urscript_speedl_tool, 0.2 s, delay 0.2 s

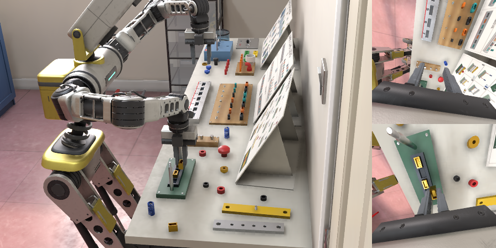R -63 896 1518, 0 100 -1, 98 -1 -18, 14. L 22 698 1927, 0 100 0, 99 0 -17, 47. Base. Camera 986, -2 45 89, 100 5 0

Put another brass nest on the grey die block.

speedl(in_tool([0.038, -0.027, 0.060, 0.00, 0.00, 0.00]), a=5) # right
rq_move(255) # right
speedl(in_tool([0.000, 0.000, 0.000, 0.00, 0.00, 0.00]), a=5) # left
rq_move(146) # left
set_base([0.000, 0.000, 0.00])
